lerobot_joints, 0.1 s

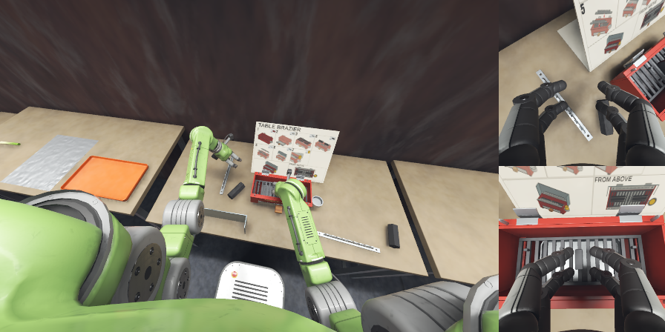R joints -21 -29 51 80 15 -87 137, 509 -77 91, 51 1 -86, 1 -100 -1, 23, tips 18 -19 147, 18 20 147, -18 20 146, -18 -20 147. L joints 11 -4 63 42 57 -102 74, 610 191 139, 32 -37 -87, -63 -77 9, 46, tips 19 31 147, 18 -31 147, -18 -31 147, -18 31 147. Torso joints 802. Base. Camera 104 14 818, 57 11 -81, 18 -98 0
{"right_j1.pos": -21.2, "right_j2.pos": -28.8, "right_j3.pos": 50.7, "right_j4.pos": 80.4, "right_j5.pos": 15.3, "right_j6.pos": -87.4, "right_j7.pos": 136.6, "right_grip.pos": 18, "right_thumb_x.pos": 18.2, "right_thumb_y.pos": -19.4, "right_thumb_z.pos": 146.6, "right_index_x.pos": 18.4, "right_index_y.pos": 19.7, "right_index_z.pos": 147.1, "right_middle_x.pos": -18.4, "right_middle_y.pos": 19.7, "right_middle_z.pos": 146.5, "right_ring_x.pos": -18.4, "right_ring_y.pos": -20.3, "right_ring_z.pos": 146.9, "left_j1.pos": 10.7, "left_j2.pos": -4.5, "left_j3.pos": 62.8, "left_j4.pos": 41.7, "left_j5.pos": 56.7, "left_j6.pos": -102.2, "left_j7.pos": 73.9, "left_grip.pos": 37, "left_thumb_x.pos": 18.8, "left_thumb_y.pos": 31.0, "left_thumb_z.pos": 146.6, "left_index_x.pos": 18.4, "left_index_y.pos": -31.0, "left_index_z.pos": 146.8, "left_middle_x.pos": -18.4, "left_middle_y.pos": -31.0, "left_middle_z.pos": 147.0, "left_ring_x.pos": -18.4, "left_ring_y.pos": 31.1, "left_ring_z.pos": 146.8, "t1.pos": 801.8, "forward.pos": 0.0, "left.pos": 0.0, "turn_left.pos": 0.0}

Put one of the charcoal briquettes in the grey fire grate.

{"right_j1.pos": -16.4, "right_j2.pos": -30.9, "right_j3.pos": 52.8, "right_j4.pos": 83.5, "right_j5.pos": 18.7, "right_j6.pos": -88.9, "right_j7.pos": 130.5, "right_grip.pos": 18, "right_thumb_x.pos": 18.2, "right_thumb_y.pos": -19.8, "right_thumb_z.pos": 146.6, "right_index_x.pos": 18.4, "right_index_y.pos": 20.2, "right_index_z.pos": 147.1, "right_middle_x.pos": -18.4, "right_middle_y.pos": 20.5, "right_middle_z.pos": 146.4, "right_ring_x.pos": -18.4, "right_ring_y.pos": -20.4, "right_ring_z.pos": 146.9, "left_j1.pos": 9.9, "left_j2.pos": -2.0, "left_j3.pos": 62.8, "left_j4.pos": 35.8, "left_j5.pos": 57.5, "left_j6.pos": -108.5, "left_j7.pos": 79.5, "left_grip.pos": 37, "left_thumb_x.pos": 18.8, "left_thumb_y.pos": 31.6, "left_thumb_z.pos": 147.2, "left_index_x.pos": 18.4, "left_index_y.pos": -31.3, "left_index_z.pos": 146.8, "left_middle_x.pos": -18.4, "left_middle_y.pos": -31.3, "left_middle_z.pos": 147.0, "left_ring_x.pos": -18.4, "left_ring_y.pos": 31.4, "left_ring_z.pos": 146.9, "t1.pos": 801.8, "forward.pos": 0.0, "left.pos": 0.2, "turn_left.pos": 0.0}
